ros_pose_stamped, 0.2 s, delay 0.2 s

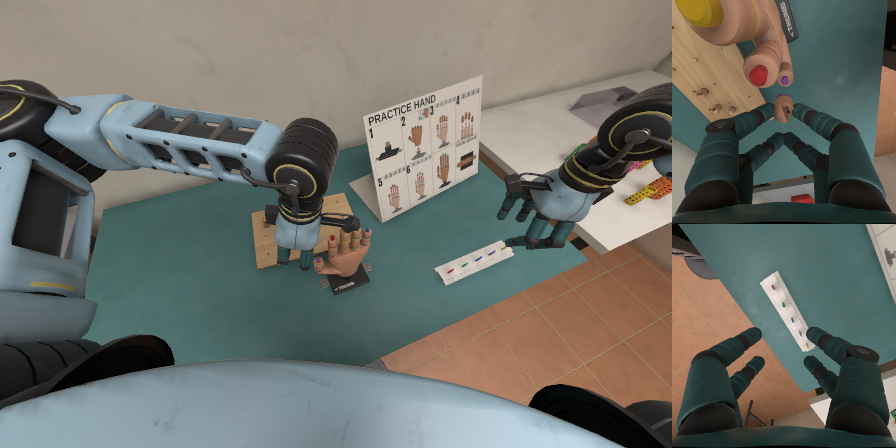R 390 -319 201, 0 0 -100, 100 -4 0, 45, tips 19 -31 131, 19 31 131, -19 31 131, -19 -31 131. L 308 100 185, -1 18 -98, -100 -5 0, 14, tips 19 15 131, 19 -16 131, -19 -5 130, -19 5 130. Base. Camera 123 6 567, 55 6 -83, 10 -99 0
right_pose: {position: {x: 0.3901, y: -0.3186, z: 0.2009}, orientation: {x: 0.722, y: 0.692, z: 0.001, w: 0.001}}
right_gripper: {position: 0.0454}
right_thumb: {thumb_x: 0.0188, thumb_y: -0.0305, thumb_z: 0.1307}
right_index: {index_x: 0.0186, index_y: 0.0311, index_z: 0.1310}
right_middle: {middle_x: -0.0186, middle_y: 0.0311, middle_z: 0.1312}
right_ring: {ring_x: -0.0186, ring_y: -0.0308, ring_z: 0.1311}
left_pose: {position: {x: 0.3082, y: 0.1003, z: 0.1850}, orientation: {x: -0.722, y: 0.685, z: 0.068, w: 0.062}}
left_gripper: {position: 0.0143}
left_thumb: {thumb_x: 0.0186, thumb_y: 0.0149, thumb_z: 0.1307}
left_index: {index_x: 0.0186, index_y: -0.0156, index_z: 0.1306}
left_middle: {middle_x: -0.0186, middle_y: -0.0053, middle_z: 0.1299}
left_ring: {ring_x: -0.0186, ring_y: 0.0054, ring_z: 0.1303}
base: {forward: 0.0000, left: 0.0000, turn_left: 0.000}

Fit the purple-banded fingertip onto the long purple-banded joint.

right_pose: {position: {x: 0.3902, y: -0.3184, z: 0.2009}, orientation: {x: 0.722, y: 0.692, z: 0.001, w: 0.001}}
right_thumb: {thumb_x: 0.0187, thumb_y: -0.0312, thumb_z: 0.1305}
right_index: {index_x: 0.0186, index_y: 0.0317, index_z: 0.1312}
right_middle: {middle_x: -0.0186, middle_y: 0.0317, middle_z: 0.1312}
right_ring: {ring_x: -0.0186, ring_y: -0.0312, ring_z: 0.1310}
left_pose: {position: {x: 0.3080, y: 0.1016, z: 0.1836}, orientation: {x: -0.722, y: 0.685, z: 0.068, w: 0.062}}
left_gripper: {position: 0.0000}
left_thumb: {thumb_x: 0.0186, thumb_y: 0.0044, thumb_z: 0.1269}
left_index: {index_x: 0.0186, index_y: 0.0042, index_z: 0.1217}
left_middle: {middle_x: -0.0186, middle_y: 0.0101, middle_z: 0.1216}
left_ring: {ring_x: -0.0186, ring_y: -0.0114, ring_z: 0.1217}
base: {forward: 0.0000, left: -0.0001, turn_left: 0.000}
